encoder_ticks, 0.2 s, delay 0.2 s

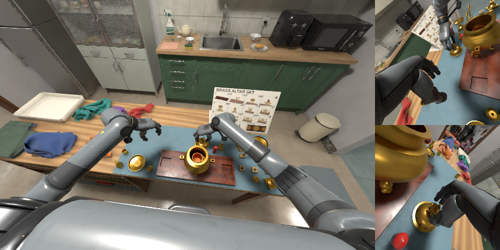R joints 31 26 -44 80 69 -62 -55, 537 -40 86, 1 -1 -100, 3 100 -1, 41, tips 17 18 124, 26 76 125, 6 76 124, -13 40 67. L joints -7 50 -12 128 54 -64 -13, 455 233 214, 0 1 -100, -70 71 0, 52, tips 17 -12 123, 27 -81 125, 6 -81 125, -13 -40 66. Torso joints 806. Base. Camera 124 8 772, 60 7 -80, 11 -99 0
2406,2345,1543,2964,2838,1339,1427,41,17,18,124,26,76,125,6,76,124,-13,40,67,1965,2613,1911,3509,2665,1315,1903,52,17,-12,123,27,-81,125,6,-81,125,-13,-40,66,806,0,0,2048

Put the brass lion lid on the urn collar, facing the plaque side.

2406,2343,1543,2960,2836,1342,1428,25,17,26,124,25,66,125,6,67,124,-13,40,67,1965,2613,1911,3509,2665,1314,1903,52,17,-12,123,27,-81,125,6,-81,125,-13,-40,66,806,0,0,2048
